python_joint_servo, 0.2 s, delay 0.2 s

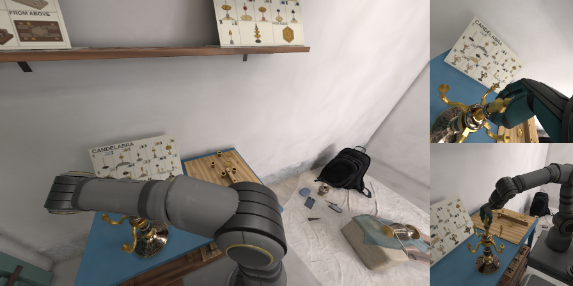R joints -38 6 20 94 -39 74 85, 366 292 290, -1 1 -100, 95 -31 -1, 22, tips 13 23 104, 20 57 105, 5 56 105. Torso joints 458. Base. Camera 20 128 707, 76 -29 -59, -36 -93 0
arm.servo_j([-0.670, 0.104, 0.343, 1.638, -0.674, 1.297, 1.481])
arm.gripper.move(0.022)
arm.move_thumb(0.013, 0.023, 0.104)
arm.move_index(0.020, 0.057, 0.105)
arm.move_middle(0.005, 0.056, 0.105)
torso.move(0.458)
base.move(0.000, 0.000, 0.000)

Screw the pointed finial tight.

arm.servo_j([-0.755, 0.327, 0.328, 1.365, -0.714, 1.687, 1.904])
arm.gripper.move(0.007)
arm.move_thumb(0.015, 0.033, 0.101)
arm.move_index(0.019, 0.052, 0.104)
arm.move_middle(0.005, 0.053, 0.103)
